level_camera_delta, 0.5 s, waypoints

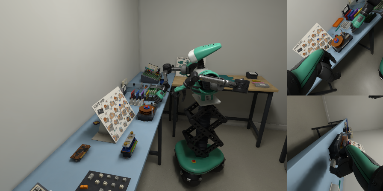R 92 719 1595, -64 77 -3, -5 -9 -99, 14, tips 15 25 125, 15 64 125, 7 44 68, -10 41 61, -21 40 56. L 253 538 1256, 1 100 0, 88 -1 -47, 21, tips 15 -22 125, 15 -72 126, 7 -43 74, -10 -40 66, -21 -39 60. Base. Camera 762, -1 37 93, 100 2 0

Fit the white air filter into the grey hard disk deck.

R489459491456557454486t501506499i501494499m500500500r500499500l500500500 L500500500500500500501t500500500i500500500m500500500r500500500l500500500 B500500500
